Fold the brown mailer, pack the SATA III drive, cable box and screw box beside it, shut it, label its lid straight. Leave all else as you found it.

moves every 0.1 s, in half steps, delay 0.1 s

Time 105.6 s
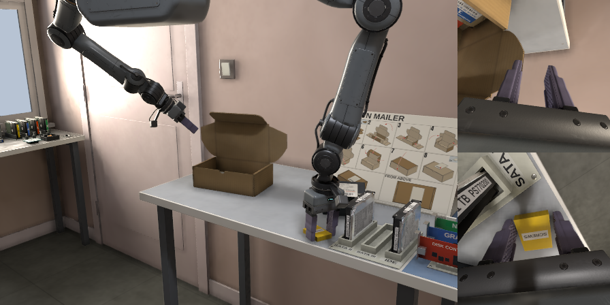C515 R555630516496599509410500457055e578488496 L461586669566571526468495595035e355490644

hold
R500500500500500500497
hold
R500500500500500500497
hold
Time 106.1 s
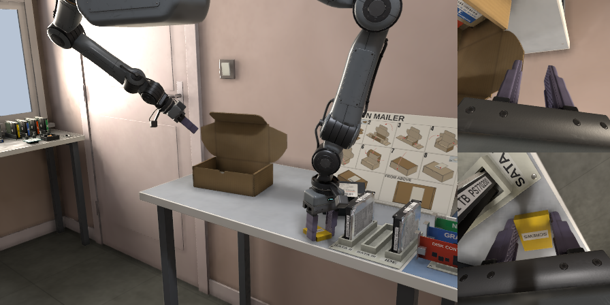C515 R555630516496599509410500457047e578488496 L461586669566571526468495595035e355490644

R500500500500500500497
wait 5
R501500499
hold
hold
hold
R500480500
R500456500
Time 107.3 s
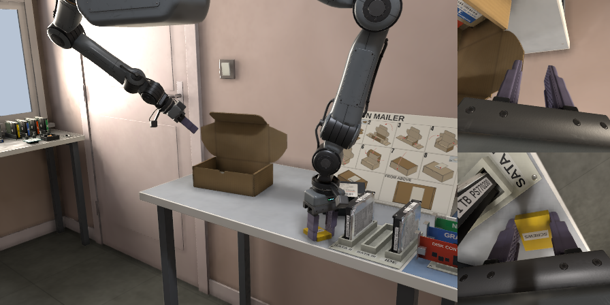C515 R555630516496599509410500457045e578488496 L461586669566571526468495595035e355490644

R503430500
R499410504501502501500
R489410520501508501500
R478424540499516501500
R465456569500522500500
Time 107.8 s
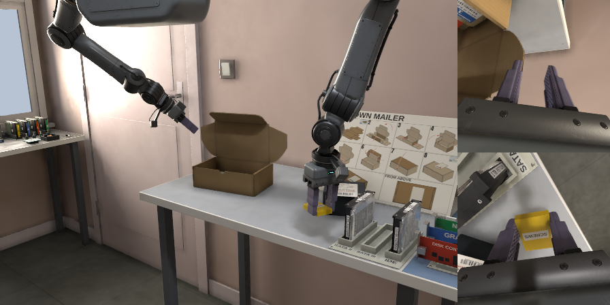C515 R553608519496599509408500461045e581470487 L461586669566571526468495595035e355490644

R455484584500524500500
R450498590500526500500e508544552
R453500590500526500500e507548559
R454500592500526500500 L500500500
R453500590500526500500
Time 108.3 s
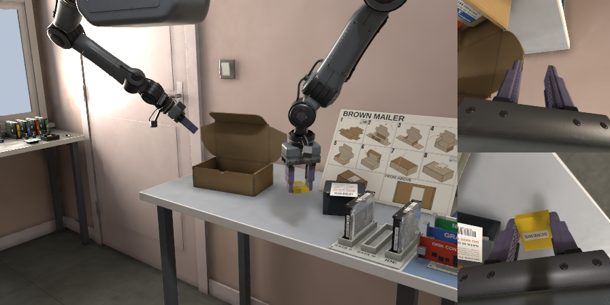C515 R542604540498599510402500481045e582478496 L461586669566571526468495595035e355490644

R451500592500526500500
R453500590500526500500
R453500590500526500500
R453500590500528500500e476550583
R453500590500528500500e469548584
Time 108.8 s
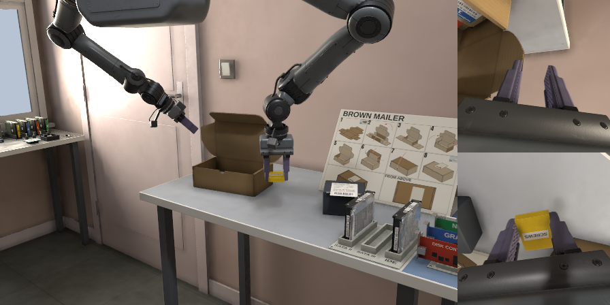C515 R529604565501599510400500506045e579494516 L461586669566571526468495595035e355490644

R453500590500526500500e462546583
R451500589500526500500e457544580
R454500589500526500500e452540579
R451500589500528500500e445536578
R452502587500526500500e441532576
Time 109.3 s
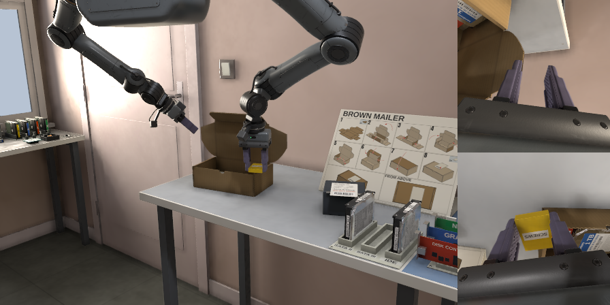C515 R516604590503599510405500532045e568506539 L461586669566571526468495595035e355490644

R455512582500522500500e439528569
R462520572500518500500e442522558
R477514542500510500500
R492504512
hold
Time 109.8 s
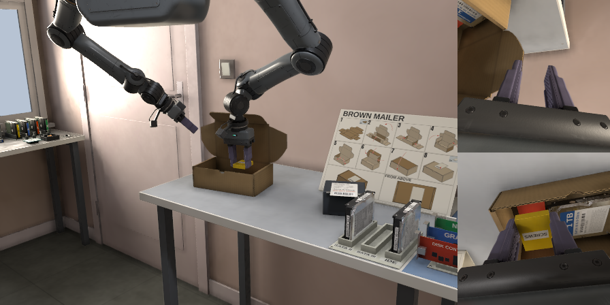C515 R505607611505599509413500549045e553513555 L461586670566571526468495595035e355490644

hold
R504542501
R508580500
R513568493
R513538493
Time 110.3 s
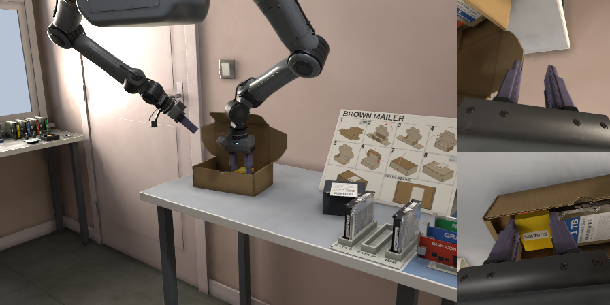C515 R506616610505600508413500549045e551515555 L461586669566571526468495595035e355490644

R511524497
R504520498e499500504
R500518500
R499514501500500500505
R499510499
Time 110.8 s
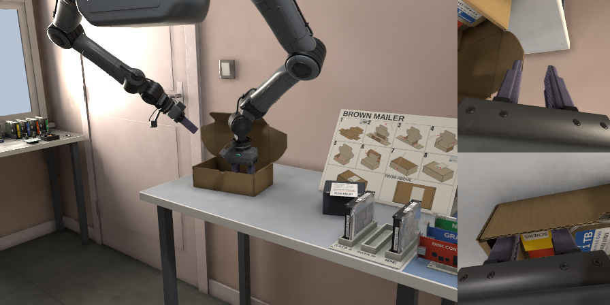C515 R508624609505599509413500549045e550516555 L461586669566571526468495595035e355490644

hold
hold
hold
hold
R496458499
